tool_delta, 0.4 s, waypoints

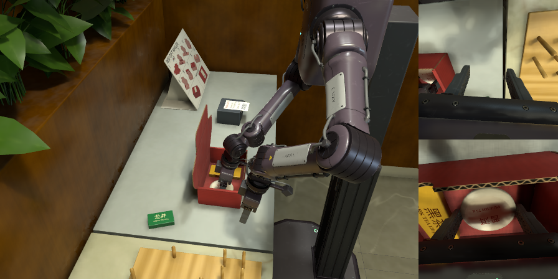R 34 1006 1033, -20 98 4, -18 0 -98, 89. L 103 887 801, -19 98 10, -33 3 -95, 60. Base. Camera 1027, -1 60 80, 100 2 0

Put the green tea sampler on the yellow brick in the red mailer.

R499500498500500500512 L496502501500500500500 B500500500
